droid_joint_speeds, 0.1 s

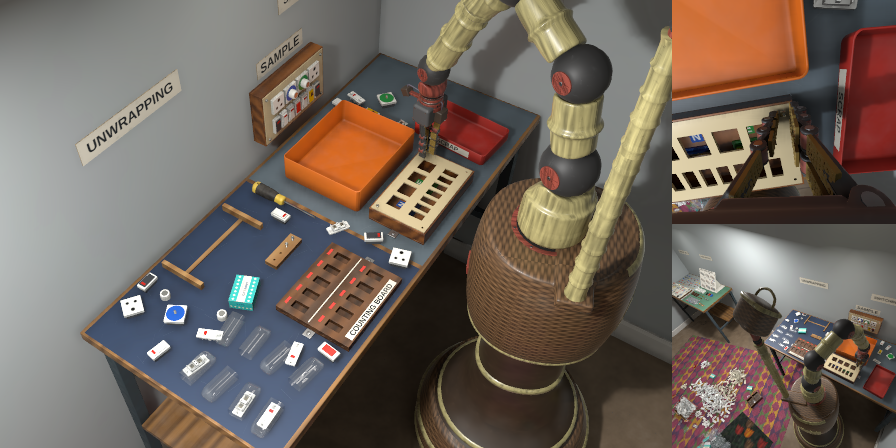R joints 42 10 41 103 -4 25 168, 368 -318 64, -1 -3 -100, -46 -89 3, 16. Torso joints 257. Base. Camera 248 1228 1474, 16 -64 -75, -97 -24 0

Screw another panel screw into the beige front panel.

[0.00, 0.00, -0.01, 0.01, 0.01, 0.00, -0.28, 0.88, 0.000, 0.000, 0.000, 0.00]
